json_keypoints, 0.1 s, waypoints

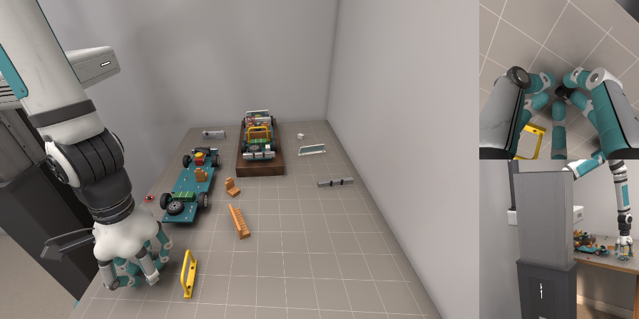R 344 -320 18, -2 -5 -100, 43 90 -5, 29, tips 0 -22 147, 21 -7 147, 14 19 147, -13 18 147, -21 -7 147. Base. Camera 571 -560 406, -6 84 -55, 99 0 -11
{"arm": {"points": [347.0, -314.6, 138.3, 334.0, -342.6, 19.7, 354.9, -298.2, 17.2], "thumb": [0.0, -22.0, 146.6], "index": [21.1, -6.8, 146.6], "middle": [13.5, 18.8, 146.5], "ring": [-13.4, 18.1, 146.6], "little": [-20.8, -6.8, 146.5]}, "base": [0.0, 0.0, 0.000]}

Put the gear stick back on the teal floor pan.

{"arm": {"points": [349.9, -314.5, 156.4, 331.6, -345.2, 38.6, 355.3, -295.0, 34.9], "thumb": [0.0, -25.7, 147.0], "index": [24.6, -7.7, 146.6], "middle": [14.5, 20.2, 146.5], "ring": [-16.0, 21.6, 146.5], "little": [-24.5, -7.7, 146.5]}, "base": [0.0, 0.1, 0.000]}
